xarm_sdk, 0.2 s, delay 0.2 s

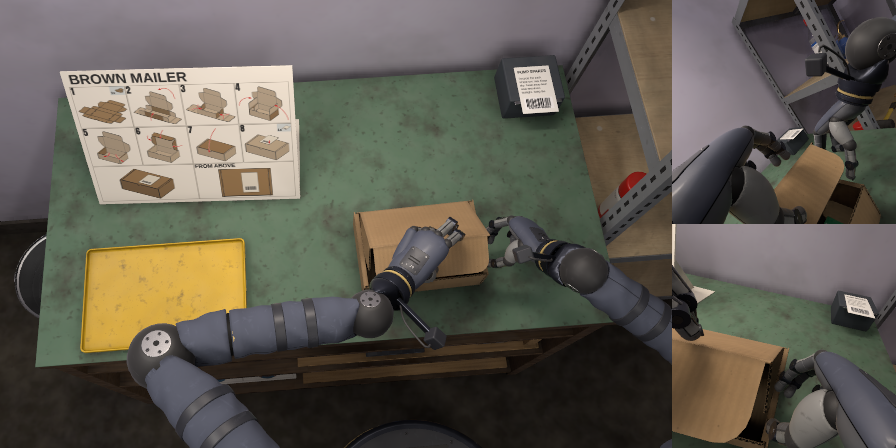R 518 -128 94, -2 47 -88, 99 -8 -7, 32, tips 15 23 124, 24 70 125, 7 70 125, -10 40 66, -21 39 60. L 491 -21 186, 32 -43 -84, -67 52 -53, 57, tips 15 -10 124, 24 -83 126, 6 -83 125, -10 -40 66, -22 -39 60. Base. Camera 145 201 1266, 36 -3 -93, -8 -100 0
right.set_servo_cartesian([518.4, -128.2, 94.1, -175.7, -27.5, 83.2])
right.set_gripper_position(286)
right.move_thumb(15.1, 22.8, 124.5)
right.move_index(24.2, 69.9, 125.2)
right.move_middle(6.7, 70.3, 125.2)
right.move_ring(-9.7, 40.4, 66.2)
right.move_little(-21.4, 38.8, 59.9)
left.set_servo_cartesian([491.3, -21.3, 186.3, -148.1, -6.9, -132.1])
left.set_gripper_position(509)
left.move_thumb(15.1, -10.3, 124.0)
left.move_index(23.7, -82.9, 125.6)
left.move_middle(6.2, -82.6, 125.2)
left.move_ring(-10.0, -40.3, 66.3)
left.move_little(-21.7, -39.4, 59.5)
base.move(0.0, 0.0, 0.0)

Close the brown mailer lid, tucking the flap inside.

right.set_servo_cartesian([517.9, -128.6, 78.4, -175.8, -27.6, 83.3])
right.move_thumb(15.2, 22.8, 124.4)
right.move_ring(-9.8, 40.4, 66.2)
right.move_little(-21.6, 38.8, 59.6)
left.set_servo_cartesian([490.8, -21.7, 186.4, -148.0, -6.8, -132.2])
left.set_gripper_position(515)
left.move_thumb(14.0, -9.6, 124.0)
left.move_index(23.7, -83.1, 125.6)
left.move_ring(-10.0, -40.5, 66.6)
left.move_little(-21.3, -39.4, 58.8)
